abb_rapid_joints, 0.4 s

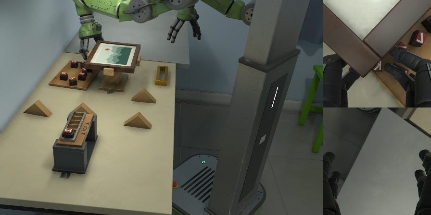R joints -17 -41 67 84 56 -143 3, 365 -110 96, 0 -1 -100, 34 94 -1, 126, tips 18 -74 147, 18 74 147, -18 74 147, -18 -74 147. L joints 11 28 21 43 56 -153 -47, 506 311 48, -40 6 -91, 15 99 0, 24, tips 18 20 147, 18 -20 147, -18 -20 147, -18 20 147. Torso joints 752. Base. Camera -592 1201 672, 54 -67 -52, -74 -66 9
T_ROB_R: MoveAbsJ [-17.3,-40.7,67.3,83.8,56.1,-143.2,3.3], vmax, fine, tool0;
T_ROB_R: g_MoveTo 126.1;
T_ROB_R: Set_thumb [18.4,-73.8,146.7];
T_ROB_R: Set_index [18.4,73.6,146.7];
T_ROB_R: Set_middle [-18.4,73.7,146.7];
T_ROB_R: Set_ring [-18.4,-73.7,146.7];
T_ROB_L: MoveAbsJ [10.5,27.7,20.9,43.4,55.6,-152.7,-46.9], vmax, fine, tool0;
T_ROB_L: g_MoveTo 23.6;
T_ROB_L: Set_thumb [18.4,20.0,146.6];
T_ROB_L: Set_index [18.4,-19.7,146.8];
T_ROB_L: Set_middle [-18.4,-19.6,146.5];
T_ROB_L: Set_ring [-18.4,20.2,146.7];
Set_torso [751.5];
Set_base [0.0,0.0,0.0];

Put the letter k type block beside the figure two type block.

T_ROB_R: MoveAbsJ [-17.3,-40.5,67.0,83.8,55.9,-142.9,3.1], vmax, fine, tool0;
T_ROB_L: MoveAbsJ [10.6,27.8,19.1,44.0,53.2,-149.7,-49.4], vmax, fine, tool0;
T_ROB_L: g_MoveTo 13.4;
T_ROB_L: Set_thumb [18.4,15.0,146.6];
T_ROB_L: Set_index [18.4,-14.7,146.8];
T_ROB_L: Set_middle [-18.4,-14.6,146.5];
T_ROB_L: Set_ring [-18.4,15.2,146.7];
Set_torso [752.5];
